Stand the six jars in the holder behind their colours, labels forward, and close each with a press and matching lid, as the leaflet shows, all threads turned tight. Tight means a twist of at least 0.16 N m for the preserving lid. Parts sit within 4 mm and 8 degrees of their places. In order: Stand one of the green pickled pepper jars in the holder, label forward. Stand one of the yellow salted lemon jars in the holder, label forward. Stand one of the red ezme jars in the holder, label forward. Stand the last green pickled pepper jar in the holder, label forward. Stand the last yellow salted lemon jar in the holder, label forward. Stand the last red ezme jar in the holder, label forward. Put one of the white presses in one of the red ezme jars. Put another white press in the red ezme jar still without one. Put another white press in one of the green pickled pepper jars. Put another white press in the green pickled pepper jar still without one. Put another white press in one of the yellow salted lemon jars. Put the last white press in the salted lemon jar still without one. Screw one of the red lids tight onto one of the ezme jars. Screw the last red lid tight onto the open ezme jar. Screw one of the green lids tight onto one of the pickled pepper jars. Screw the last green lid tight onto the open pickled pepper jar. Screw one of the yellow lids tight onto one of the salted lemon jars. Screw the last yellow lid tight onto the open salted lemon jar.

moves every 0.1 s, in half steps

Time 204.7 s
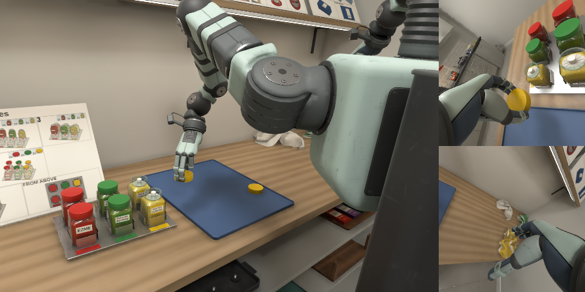C519 R601520477501600500495501600081t513490603i518589604m503590605r489590602e657457415 L482585442500600500509500600044t513490604i520433605m505433605r492464547e489487432

L454482451500424500500
L457484454500428500500
L461486459500436500500e446504445
L470488469498452501500
L481490478498468501500
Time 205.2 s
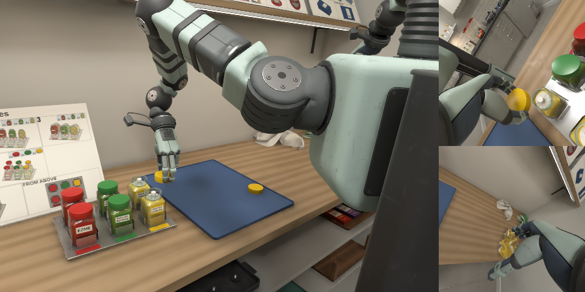C519 R600520476501600500495500600081t513490603i518589604m503590605r489590602e657457415 L471582432501600500454501589044t513490604i520433605m505433605r492464547e472488416

L492494488501482502500
L498496494501492502500
L501498498
hold
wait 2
L503498497
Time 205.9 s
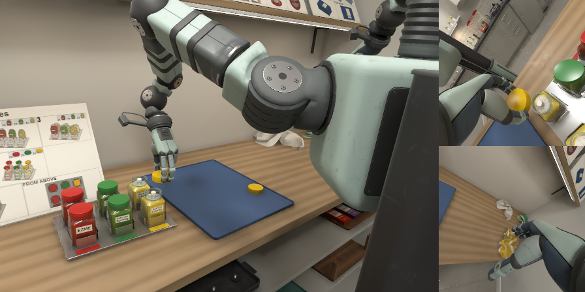C519 R601520477501600499495501600081t513490603i518589604m503590605r489590602e657457415 L470582431500600500449500586044t513490604i520433605m505433605r492464547e469488413

hold
L503498497
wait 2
L496508495505500503500
L491516490510500505500
L486520487515500508500
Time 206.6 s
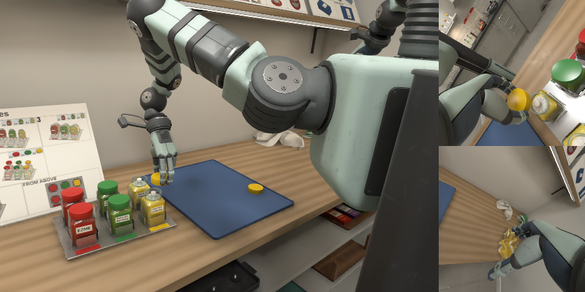C519 R601520477501600499495501600081t513490603i518589604m503590605r489590602e657457415 L469584431498600503449496586044t513490604i520433605m505433605r492464547e467489410

L484520488517500510500
L489522491513500509500
L494522493510500505500
L497520497507500504500t500482497r500499500
L498516501507500504500
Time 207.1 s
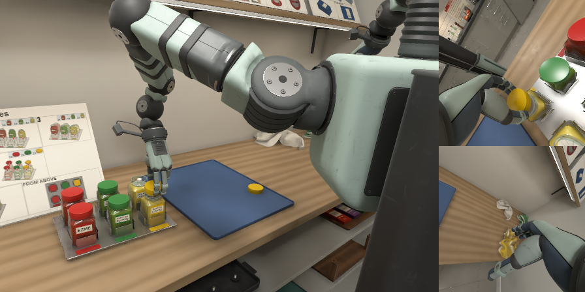C519 R601520476501600500495501600081t513490603i518589604m503590605r489590602e657457416 L466590429492599514449484585044t513490604i520433605m505432605r492464547e462492403

L497512505502500501500
L496506507495500497500
L496504507485500492500
L498506507477500486500
L501510504480500487500
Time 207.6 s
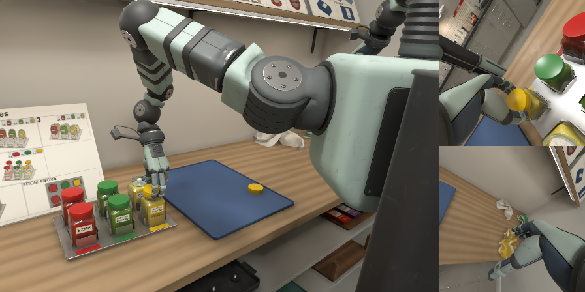C519 R601520476501600500495500600081t513490603i518589604m503590605r489590602e657457416 L465593431497600506449494585044t512490604i520433605m505432605r492463547e466495412

L504512499488500493500
L505508494
hold
hold
hold
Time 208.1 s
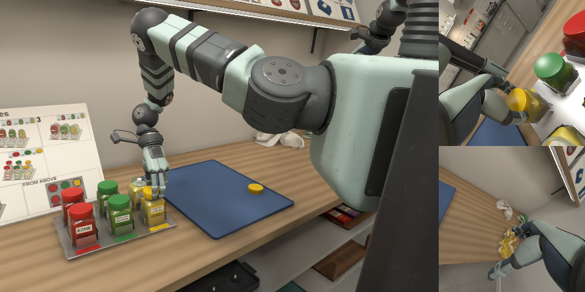C519 R601520476501600500495500600081t513490603i518589604m503590605r489590602e657457415 L465594431500600500448500586044t513491604i520434605m505434605r492463547e468496417

L503504497500546500500
L503504497500592500500
L504504499500610500500
L503504497499612498500
L503504497501612498500
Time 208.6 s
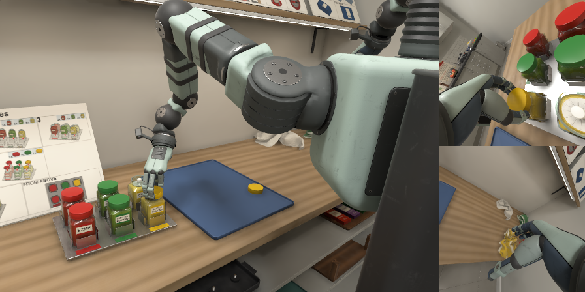C519 R601520477501600499495501600081t513490603i518589604m503590605r489590602e657457416 L465594431500600500519500598044t514490604i520433605m505433605r492463547e480490426

L503504497501612498500
L503504497501612498500
L503504497499612498500
L503504497500612500500t497481497
L503504497502612499500e492490488
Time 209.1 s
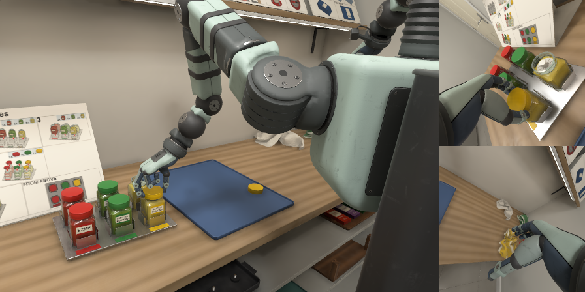C519 R601520476501600499495501600081t513490603i518589604m503590605r489590602e657457416 L464594431499600499594501534044t514490604i520433605m505433605r492463547e489483429

L505504496501606498500
L505504494501596498500e459490460
L505504494501582498500e462484455
L505504494501568498500e462484449
L505504494499558498500e458488441
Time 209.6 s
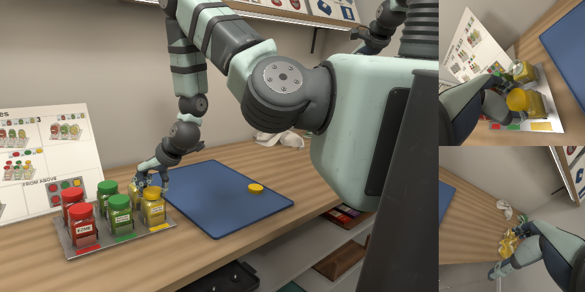C519 R601520476501600500495501600081t513490603i518589604m503590605r489590602e657457415 L465594431500600500589500454044t512490604i520433605m505432605r492463547e480478419

L505504494499554498500t500482498e454494436
L505504494501556498500e455502438
L505502494501560498500e463510452
L503502495501562498500e474516474
L503502495502564499500e481520493
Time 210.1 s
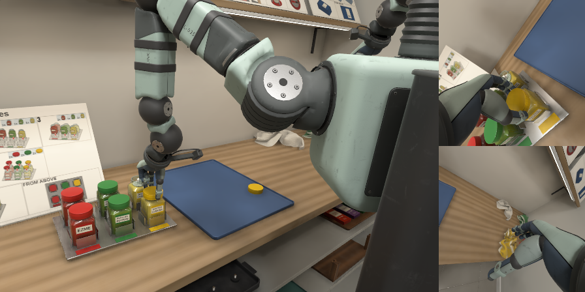C519 R601520476501600500495500600081t513490603i518589604m503590605r489590602e657458416 L465595431500600500553500415044t512490604i520433605m505432605r492463547e472478406

L503502497502580499500
L503502497501598498500t502482497
L503502497501608498500
L503502497502612499500e485522500
L503502497500612500500
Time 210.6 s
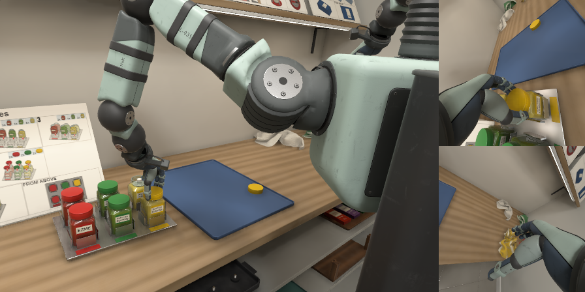C519 R601520476501600500495500600081t513490603i518589604m503590605r489590602e657457416 L465595431499600500467500406044t513490604i520433605m505433605r492463547e467483404

L503502497499610498500
L503502497499610498500
L503502497501612498500
L503502497501612498500
L503502497500606500500
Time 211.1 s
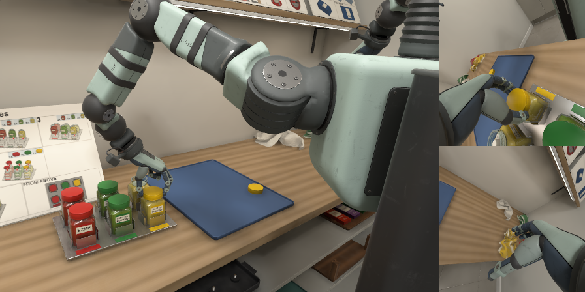C519 R601520476501600500495500600081t513490603i518589604m503590605r489590602e657457416 L465595431500600500402500480044t513490604i520433605m505433605r492463547e470491416

L505502496500568500500
L505502496499526498500
hold
hold
hold
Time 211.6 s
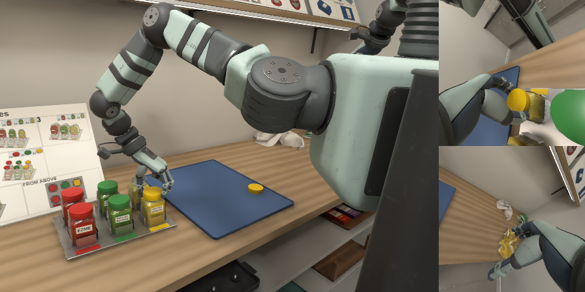C519 R601520476501600500495500600081t513490603i518589604m503590605r489590602e657457415 L465595431500600500401500511044t513491604i520434605m505434605r492463547e473493422

hold
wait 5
Lt500489499i499504499m500504499
Lt500499500i500501500m500501500
Lt500501500i500499500m500499500
hold
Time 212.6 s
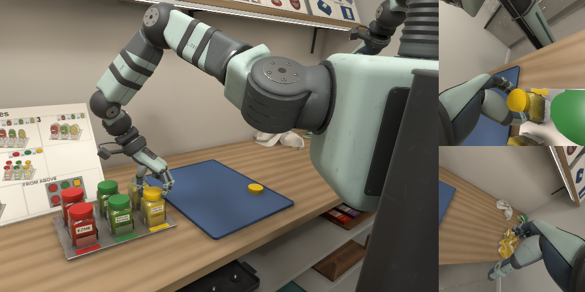C519 R601520476501600500495501600081t513490603i518589604m503590605r489590602e657457416 L465595431500600500401500511047t513493604i520433605m505433605r492463547e473493422

Lt501500500i500499500m500499500
Lt501500500i500498500m500499500
Lt500504500i500495500m500495500
Lt500507500i500492500m500492500r500502504
Lt500505500r500502505
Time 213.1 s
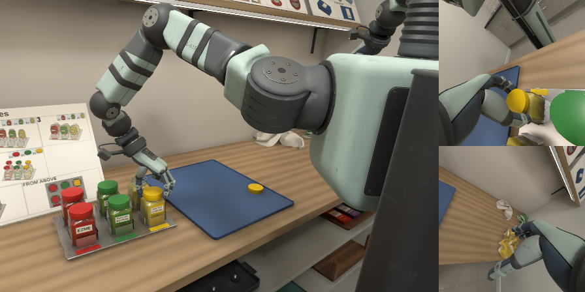C519 R601520476501600500495501600081t513490603i518589604m503590605r489590602e657457416 L465595431501600500401501510059t513498604i520426605m505426605r492465549e473494421

L502498499t500501500r500502506
Lm501499500r500501504
Lr500500503
L501498498501480502500t500496500i500504500m500503500r500500502
L501496498501438502500t500494500i500506500m500505500
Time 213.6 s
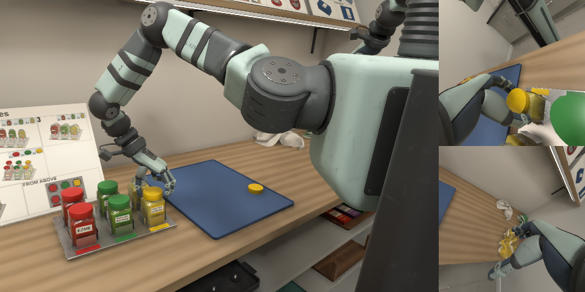C519 R601520477501600499495501600081t513490603i518589604m503590605r489590602e657457416 L465595431500600500400500499057t513496604i520427605m505426605r492466555e473493421

L501494498500426500500t500494500i500506500m500505500
L501496498500456500500t500494500i500506500m500505500
Lt500495500i500505500m500505500
Lt500499500i500505500m500505500
Lt500495500i500502500m500501500
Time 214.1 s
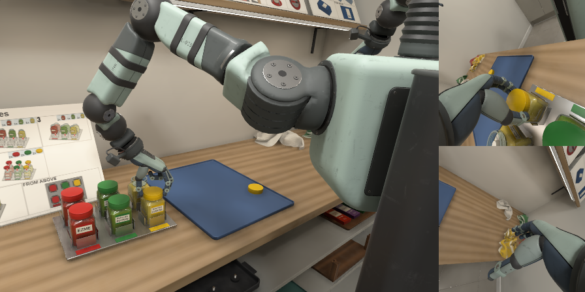C519 R601520477501600499495501600081t513490603i518589604m503590605r489590602e657457416 L465595431500600500404500471047t513493604i520433605m505432605r492466555e469490414

Lt501483498i499506499m500505499r500500498
Lt502472495i499511499m500510498
Lt502469493i499513498m500512497r500500497
L503498497502522499500t502469493i499515498m500514497
L504498499502564499500i498516497r500500498
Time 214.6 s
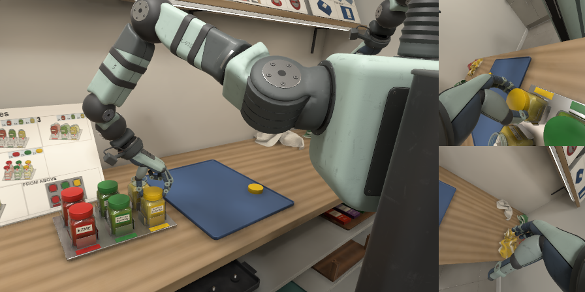C519 R601520476501600500495500600081t513490603i518589604m503590605r489590602e657457416 L465595431500600501401500483044t513489604i520434605m505432605r492466552e470491415

L504498499500598500500r500500498
L504500499500612500500r500500498
L504500499500612500500
L504500499500612500500r500500498
L505500496499592498500
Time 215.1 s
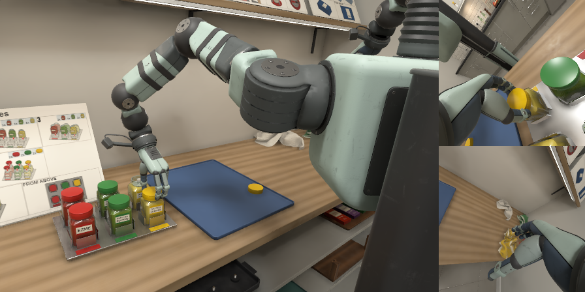C519 R601520477501600500495501600081t513490603i518589604m503590605r489590602e657457416 L465595431500600500433500574043t519490605i519434605m505435605r492466549e488498436

L505500496499550498500t496469492m500511497r500499498
Lt493469492
hold
L503498495500502500500t490469492i500515497r500499499
hold
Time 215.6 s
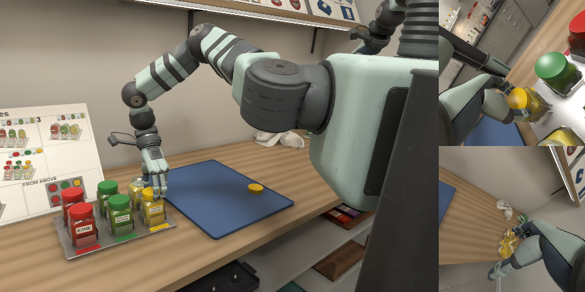C519 R600520476501600500495500600081t513490603i518589604m503590605r489590602e657457415 L465595431500600500443500582043t519490605i519434605m504435605r492465547e495501441

hold
Lt495483498i500508499m501505499
L503494495t500498500i500501500m500501500
Lt501500500i499499500m500499500
L503490497500500500500t500499500
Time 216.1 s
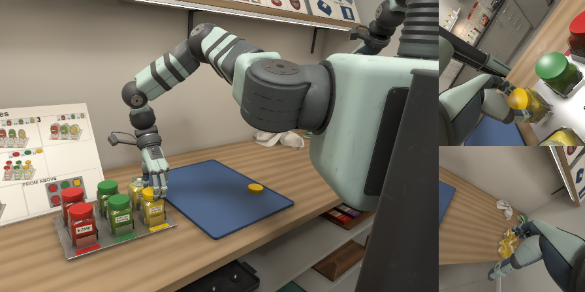C519 R601520476501600500495501600081t513490603i518589604m503590605r489590602e657457415 L465594431500600500443500582047t520493605i519433605m504434605r492464547e496501441

L506474500500494500500t499499500
L512458507500484500500t499499500i500499500m500499500
L528460519501464502500t499503500i500496500m500496500
L546474530501444502500t497506500i501492500m500492500r500501504
L559488537500432500500t495506500i501492500m501491500
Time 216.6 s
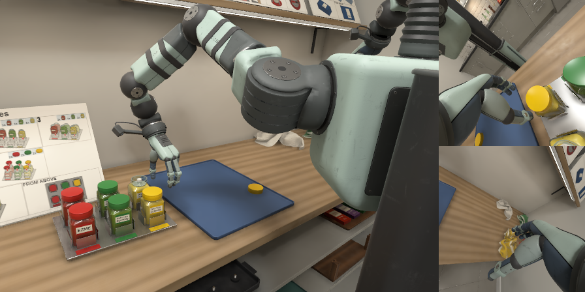C519 R601520476501600500495501600081t513490603i518589604m503590605r489590602e657457415 L472587436500600500420500560056t518496605i519427605m504428605r492465549e492491436

L565496544500428500500t495503500r500501505
L567500545500428500500t496501500r500501505e473470466
L567500545500428500500e481474470
L567506545500426500500
L565512544500426500500r500500501
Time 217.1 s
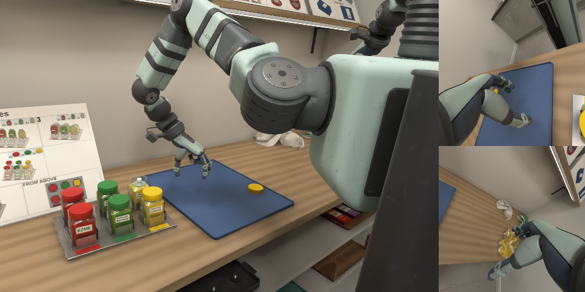C519 R601520476501600499495501600081t513490603i518589604m503590605r489590602e657458415 L490588449500600500400500496062t513498605i520424605m505424605r492466555e487484428

L565514544500426500500
L565514544501426502500
L565514544501428502500
L566516541501428502500
L564516542500426500500
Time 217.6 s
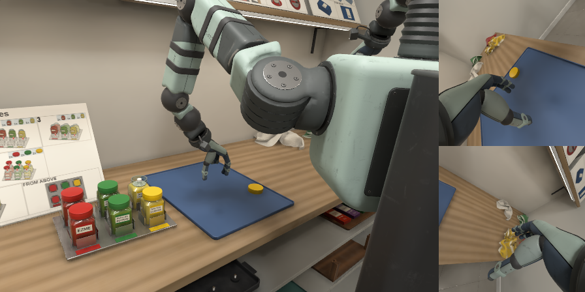C519 R601520477501600500495501600081t513490603i518589604m503590605r489590602e657457415 L507593461500600499426499433062t513498605i520424605m505424605r492466555e490481428

L565516544500426500500
L565518544501426502500
L564518542501426502500
L562516540501428502500e595504539
L560516541501432502500e582510532
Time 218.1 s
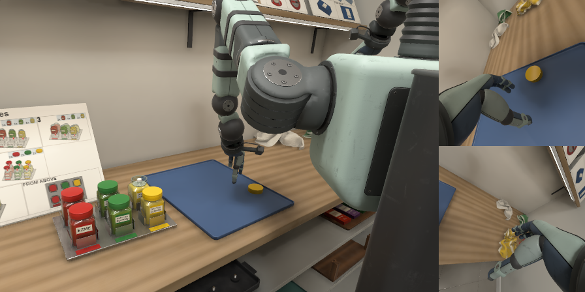C519 R601520477501600499495501600081t513490603i518589604m503590605r489590602e657457415 L523598473500600499484499401062t513498605i520424605m505424605r492466555e508481437

L557514540501434502500e577520528
L555514540502434501500e593528527
L553512539502436501500
L547512534501442502500
L536508525501454502500
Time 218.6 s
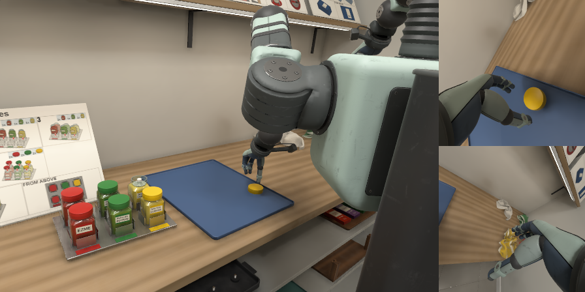C519 R601520477500600499495501600081t513490603i518589604m503590605r489590602e657457415 L538601483500600500538500408062t513498605i520424605m505424605r492466555e531488444

L523506516501470502500
L513502509500482500500
hold
hold
hold
hold
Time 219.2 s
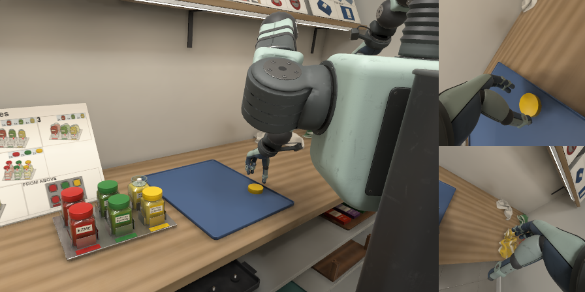C519 R601520476501600500495500600081t513490603i518589604m503590605r489590602e657457415 L540602485500600500549500413062t513498605i520424605m505424605r492466555e537491444

L499500498
L499502498
L499514498
L499528498
L501538496
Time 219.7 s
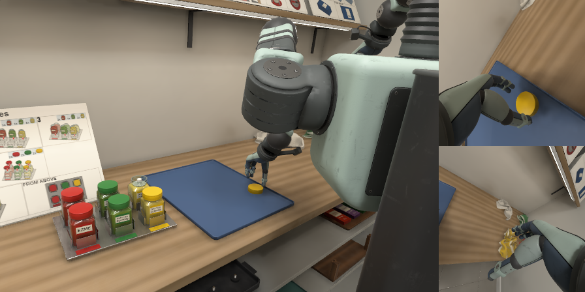C519 R601520476500600500495500600081t513490603i518589604m503590605r489590602e657457415 L540606485500600500549500413062t513498605i520424605m505424605r492466555e537494445

L501538498t500499500i500503500m500502500
L499532496t500496500i500506500m500505500
L499520498
L499508498t499496500i500505500m500505500
Lt499496500i500505500m500505500
